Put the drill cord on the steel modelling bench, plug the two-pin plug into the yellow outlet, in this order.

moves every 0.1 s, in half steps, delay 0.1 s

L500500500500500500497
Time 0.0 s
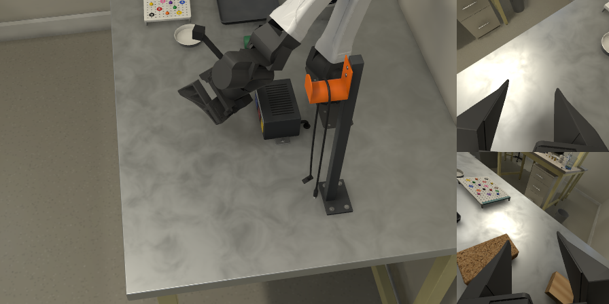C553 R471754652429537440431447549075 L477758485432570522551525582075

L510492493491502495500
L525480483478506490497
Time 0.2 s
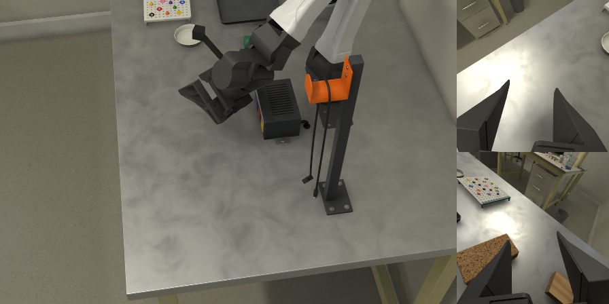C553 R471754652429537440431447549075 L477758485433571521552525582072

L537466474468510485500
L542460467463512483497
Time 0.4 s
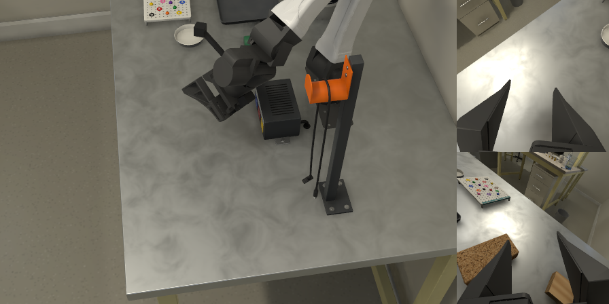C553 R471754652429537440431447549075 L480755483437576516556531577069

L547462467462512481500
L549464466464512481497
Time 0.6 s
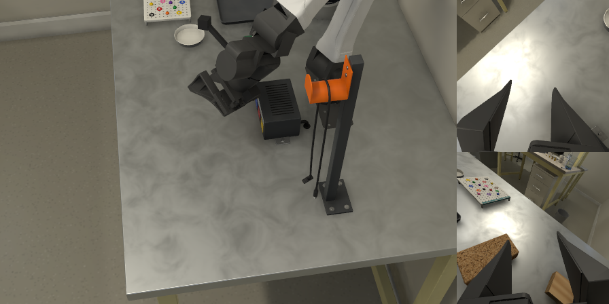C553 R471754652429537440431447549075 L484751479442581508560537571066

L550464468464512481500
L548462469464512482500
